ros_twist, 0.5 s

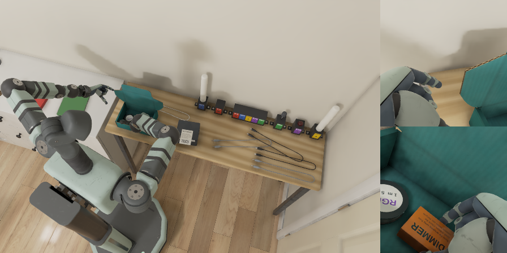R 481 126 21, -2 24 -97, 99 12 1, 27, tips 13 11 105, 13 62 105, 5 38 53, -9 36 46. L 483 327 132, 16 -74 -65, -94 -33 14, 60, tips 13 10 103, 13 -89 104, 5 -37 62, -8 -34 56. Base. Camera -71 -525 1495, 40 24 -88, 52 -86 0

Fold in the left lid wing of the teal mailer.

right_twist: {linear: {x: 0.000, y: -0.001, z: 0.013}, angular: {x: 0.00, y: 0.00, z: 0.00}}
right_gripper: {position: 0.047}
right_thumb: {thumb_x: 0.000, thumb_y: -0.027, thumb_z: 0.000}
right_index: {index_x: -0.002, index_y: 0.034, index_z: 0.000}
right_middle: {middle_x: 0.000, middle_y: -0.002, middle_z: 0.014}
right_ring: {ring_x: -0.001, ring_y: -0.001, ring_z: 0.012}
left_twist: {linear: {x: 0.000, y: 0.000, z: 0.000}, angular: {x: 0.00, y: 0.00, z: 0.00}}
left_gripper: {position: 0.060}
left_thumb: {thumb_x: 0.000, thumb_y: 0.000, thumb_z: 0.000}
left_index: {index_x: 0.000, index_y: 0.000, index_z: 0.000}
left_middle: {middle_x: 0.000, middle_y: 0.000, middle_z: 0.000}
left_ring: {ring_x: 0.000, ring_y: 0.000, ring_z: 0.000}
cmd_vel: {linear: {x: 0.000, y: 0.000}, angular: {z: 0.000}}
